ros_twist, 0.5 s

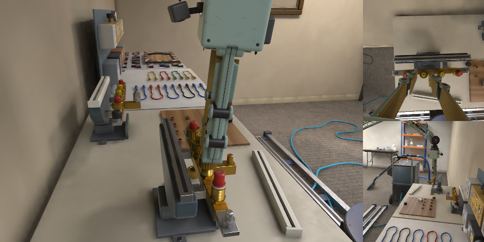R 1002 275 173, 7 -2 -100, -17 -99 1, 43. Base. Camera 1117 659 379, -15 -91 -39, -99 16 1

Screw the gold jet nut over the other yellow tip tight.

twist: {linear: {x: 0.004, y: -0.001, z: -0.035}, angular: {x: 0.02, y: 0.09, z: 0.00}}
gripper: {position: 0.043}
cmd_vel: {linear: {x: 0.000, y: 0.000}, angular: {z: 0.000}}
